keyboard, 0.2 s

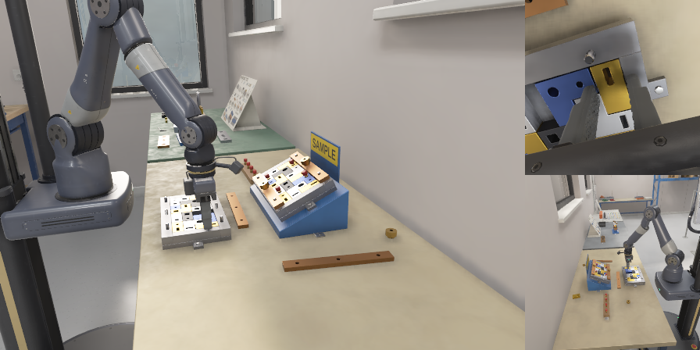R -151 413 880, 1 100 0, 25 0 -97, 30. Base. Camera 457, -1 32 95, 100 3 0

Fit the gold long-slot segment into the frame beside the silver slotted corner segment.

> z12
